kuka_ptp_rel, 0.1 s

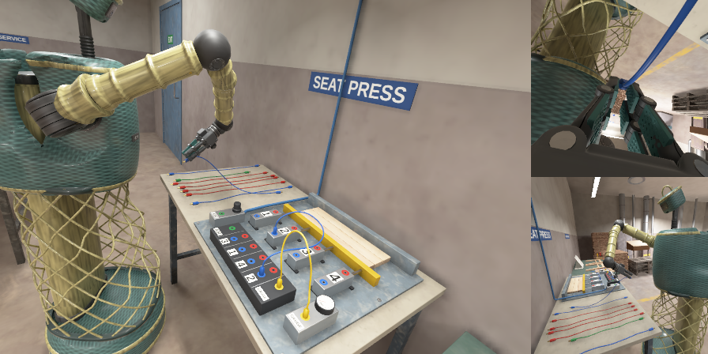R joints 120 -2 56 110 -28 -88 39, 396 90 247, -60 -51 -61, 65 -76 0, 14. Torso joints 716. Base. Camera 688 -1067 649, 6 92 -38, 99 -1 12

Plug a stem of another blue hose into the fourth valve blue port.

PTP_REL {A1 0.85, A2 0.41, A3 0.43, A4 0.51, A5 0.03, A6 0.35, A7 0.05}
GRIP(0.0)
